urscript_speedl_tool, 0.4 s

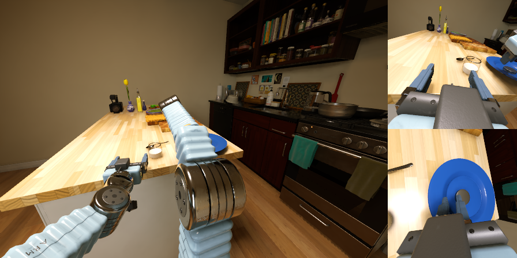R -34 242 603, 21 75 62, 81 -49 32, 20. L -229 259 420, -22 6 97, 98 0 22, 86. Camera 1189, 0 32 95, 100 0 0

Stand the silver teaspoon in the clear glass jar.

speedl(in_tool([0.094, -0.109, -0.017, 0.16, -0.10, -1.98]), a=5) # right
rq_move(200) # right
speedl(in_tool([0.013, -0.233, -0.104, 0.20, -0.01, -0.01]), a=5) # left
rq_move(21) # left
